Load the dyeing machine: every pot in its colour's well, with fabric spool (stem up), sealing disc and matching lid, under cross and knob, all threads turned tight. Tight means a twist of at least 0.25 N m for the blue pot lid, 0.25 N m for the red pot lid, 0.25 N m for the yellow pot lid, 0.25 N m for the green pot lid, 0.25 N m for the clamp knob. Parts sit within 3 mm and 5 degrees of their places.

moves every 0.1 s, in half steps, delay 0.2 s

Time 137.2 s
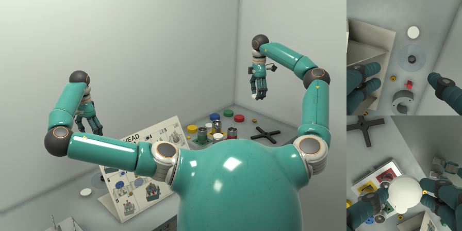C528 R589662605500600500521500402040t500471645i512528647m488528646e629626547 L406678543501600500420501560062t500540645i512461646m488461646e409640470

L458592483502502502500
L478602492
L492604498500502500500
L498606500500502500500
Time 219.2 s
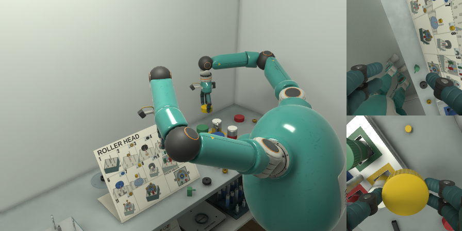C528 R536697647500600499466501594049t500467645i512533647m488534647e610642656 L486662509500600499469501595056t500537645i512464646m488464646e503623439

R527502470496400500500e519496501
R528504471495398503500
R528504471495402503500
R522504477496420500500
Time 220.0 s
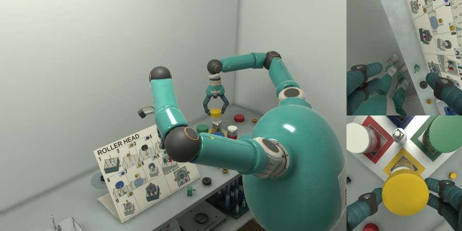C528 R546698637501600498400501502049t500467645i512533647m488534647e617643657 L486662509500600499469501595056t500537645i512464646m488464646e503623439

hold
R501510502500496500500
R504520503500488500500
R508528502501484502500
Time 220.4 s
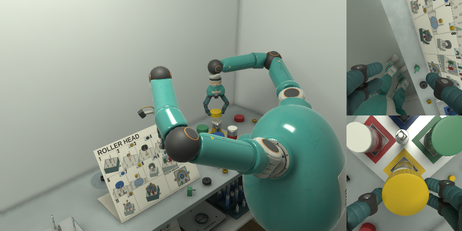C528 R546699637501600498400501500049t500467645i512533647m488534647e617644657 L486662509500600499469501595056t500537645i512464646m488464646e503623439

R507530501502484504500
R504526500501490502500
R500520500500496500500
R500518500
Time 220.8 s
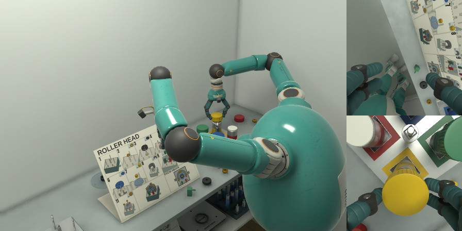C528 R547705637500600499401500490049t500467645i512533647m488534647e618645658 L486662509500600499469501595056t500537645i512464646m488464646e503623439

R500520500
R500518500
R500516500
hold
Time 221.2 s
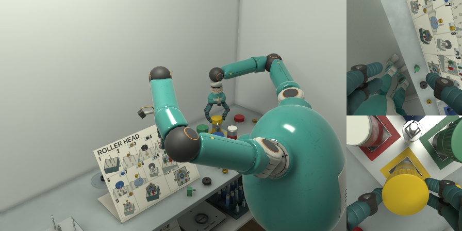C528 R547709637500600500401500489049t500467645i512533647m488534647e618647658 L486662509500600499469501595056t500537645i512464646m488464646e503623439

R502510499
hold
hold
R502496499
R502482499e505484497
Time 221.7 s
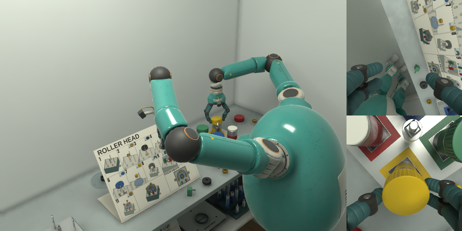C528 R547709637500600500401500489049t500467645i512533647m488534647e618647658 L486662509500600499469501595056t500537645i512464646m488464646e503623439

R500466500e503484496
R500456500e503486496
R500460500e503486496
R500466500
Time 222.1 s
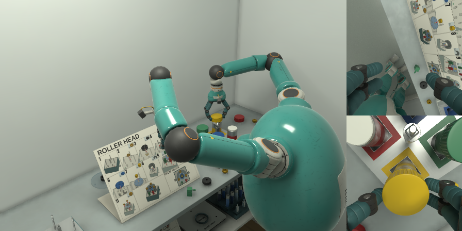C528 R547703637500600500401500489049t500467645i512533647m488534647e618644657 L486662509500600499469500595056t500537645i512464646m488464646e503623439

R500480500
hold
hold
hold
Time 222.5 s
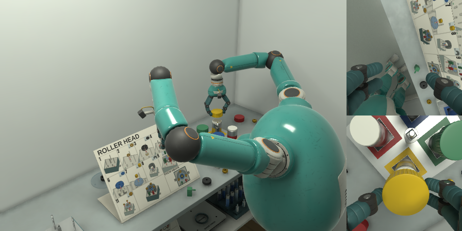C528 R547698637500600499401500489049t500467645i512533647m488534647e619643657 L486662509500600499469501595056t500537645i512464646m488464646e503623439

R500514500499500503500
R500530500498498505500
R503536501497498506500
R501532502
R500528500499500503500
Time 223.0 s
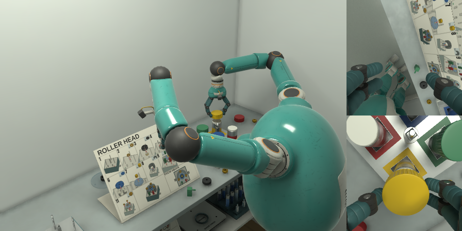C528 R547702637498600499401498488049t500467645i512533647m488534647e621644657 L486662509500600499469501595056t500537645i512464646m488464646e503623439

R499524498
R500520500
R500518500
R502514499
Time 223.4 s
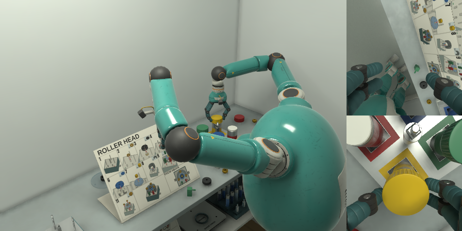C528 R547708637496600498401496488049t500467645i512533647m488534647e621646658 L486662509500600499469501595056t500537645i512464646m488464646e503623439

Ri500484496m500483496
hold
hold
R502498499t500519496i500483496m500482496
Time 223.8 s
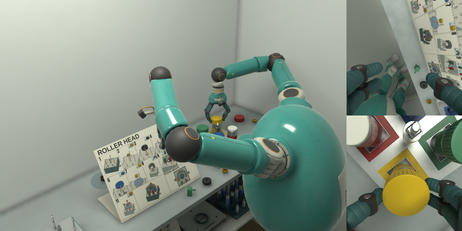C528 R547709637496600498401496488049t500468645i512534647m488534647e621646658 L486662509500600499469501595056t500537645i512464646m488464646e503623439

R502484499
R500468500
R500456500
R500456500
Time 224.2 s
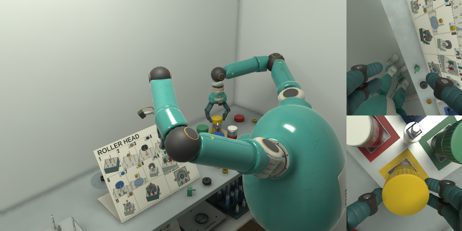C528 R547707637496600498401496488049t500467645i512533646m488534647e621645658 L486662509500600499469501595056t500537645i512464646m488464646e503623439

R500466500
R500482500
R500494500
hold
